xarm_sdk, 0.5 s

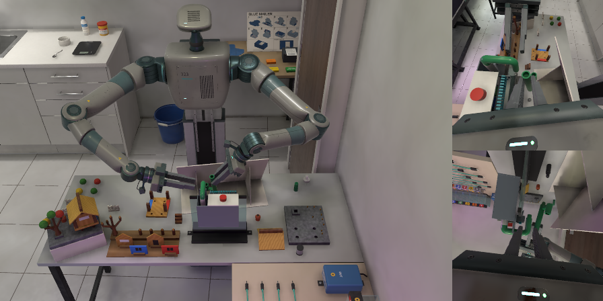R 593 -12 287, -2 95 -30, -100 -2 1, 28. L 553 81 270, -2 -63 -78, -98 -15 15, 19. Base. Camera 1852 160 1491, -77 -2 -63, 0 100 -2
right.set_servo_cartesian([592.7, -12.2, 286.7, 177.2, 72.4, -91.7])
right.set_gripper_position(184)
left.set_servo_cartesian([553.2, 81.4, 269.7, 169.4, -37.6, -74.5])
left.set_gripper_position(126)
base.move(0.0, 0.0, 0.0)

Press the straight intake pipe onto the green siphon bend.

right.set_servo_cartesian([591.9, -9.9, 286.2, 177.3, 72.4, -91.7])
left.set_servo_cartesian([555.4, 93.5, 228.2, 178.7, -42.3, -60.8])
left.set_gripper_position(1)
